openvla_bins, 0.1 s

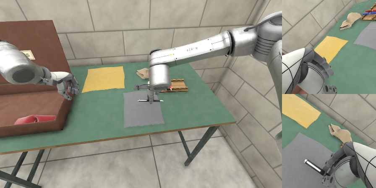R 53 30 659, 1 76 65, 1 -65 76, 7, tips 16 38 134, 26 61 135, 6 61 135, -11 47 60. L -318 2 576, 0 72 69, -21 67 -71, 25, tips 15 -30 135, 25 -71 135, 7 -71 135, -11 -72 131. Base. Camera 1373, 0 -73 -69

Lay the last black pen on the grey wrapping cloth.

120 137 129 127 123 124 0 128 128 128 128 128 128 128 128 128 128 128 128 128 128 128 128 128 128 61 128 128 128 128 128 128 128 128 128 128 128 128 128 128 128
